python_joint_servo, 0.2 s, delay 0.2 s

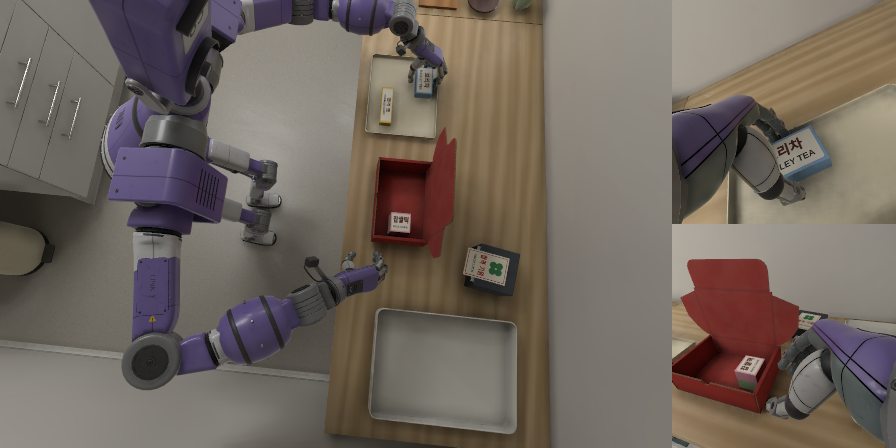R joints -49 93 65 118 94 -25 35, 488 -257 169, 7 59 -81, 100 0 9, 40, tips 15 19 125, 21 74 125, 4 74 126, -12 75 122. L joints 72 46 -37 69 62 -54 10, 639 340 27, 0 -21 -98, -100 -1 0, 63, tips 15 -7 125, 24 -86 125, 6 -86 125, -10 -40 66. Torso joints 393. Base. Camera 428 -364 1058, -2 20 -98, 100 10 0
right.servo_j([-0.855, 1.616, 1.131, 2.054, 1.636, -0.428, 0.609])
right.gripper.move(0.040)
right.move_thumb(0.015, 0.019, 0.125)
right.move_index(0.021, 0.074, 0.125)
right.move_middle(0.004, 0.074, 0.126)
right.move_ring(-0.012, 0.075, 0.122)
left.servo_j([1.256, 0.806, -0.639, 1.196, 1.090, -0.934, 0.167])
left.gripper.move(0.063)
left.move_thumb(0.015, -0.007, 0.125)
left.move_index(0.024, -0.086, 0.125)
left.move_middle(0.006, -0.086, 0.125)
left.move_ring(-0.010, -0.040, 0.066)
torso.move(0.393)
base.move(0.000, 0.000, 0.000)

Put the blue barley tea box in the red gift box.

right.gripper.move(0.041)
right.move_index(0.021, 0.075, 0.126)
left.servo_j([1.256, 0.807, -0.639, 1.198, 1.089, -0.934, 0.168])
left.gripper.move(0.043)
left.move_thumb(0.015, -0.022, 0.124)
left.move_index(0.023, -0.075, 0.125)
left.move_middle(0.006, -0.075, 0.124)
left.move_ring(-0.010, -0.040, 0.063)
